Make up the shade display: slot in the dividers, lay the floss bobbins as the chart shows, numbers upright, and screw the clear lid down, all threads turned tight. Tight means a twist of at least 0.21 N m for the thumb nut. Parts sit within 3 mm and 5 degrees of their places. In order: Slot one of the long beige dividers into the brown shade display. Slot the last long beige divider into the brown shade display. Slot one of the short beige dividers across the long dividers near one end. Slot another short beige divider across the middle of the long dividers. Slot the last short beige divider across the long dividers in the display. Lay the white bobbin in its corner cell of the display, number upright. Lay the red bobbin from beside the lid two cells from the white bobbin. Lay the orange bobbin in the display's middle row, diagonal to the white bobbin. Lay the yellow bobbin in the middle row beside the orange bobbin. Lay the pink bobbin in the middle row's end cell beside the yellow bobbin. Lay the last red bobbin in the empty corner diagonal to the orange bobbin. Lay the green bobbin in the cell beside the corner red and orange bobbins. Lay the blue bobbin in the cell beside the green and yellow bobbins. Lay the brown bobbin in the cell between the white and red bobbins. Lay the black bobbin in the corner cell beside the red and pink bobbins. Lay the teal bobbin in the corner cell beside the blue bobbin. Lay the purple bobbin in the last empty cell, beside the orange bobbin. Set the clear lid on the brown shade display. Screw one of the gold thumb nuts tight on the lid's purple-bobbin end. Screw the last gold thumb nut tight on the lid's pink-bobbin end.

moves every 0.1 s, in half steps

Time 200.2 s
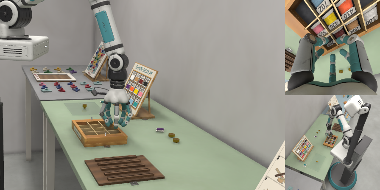C512 R478615640500600500592500540048t500468646i531490646m518526646r482526646l466489647e434461653

R477494626500470500500
R476498630502466500500m501501501r499501501
R476498628502462500500
R476498626502458500500t500499500
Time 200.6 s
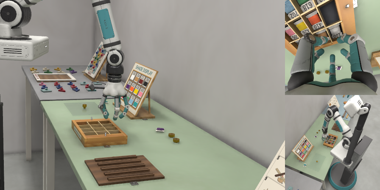C512 R473614667500600499579501561052t500466647i532490646m520528647r480528647l467489647e434458670

R476498628502456500500
R476500628502454500500
R478498629500452500500
R477498626502450500500
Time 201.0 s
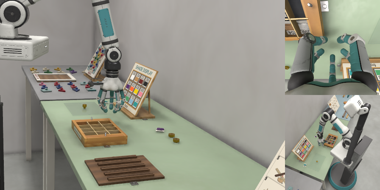C512 R469615695500600499554501584053t500465647i532490646m520528647r480528647l467489647e432457688

R476498626502448500500
R477500626502448499500
R478500629502448499500
R476498628502450500500
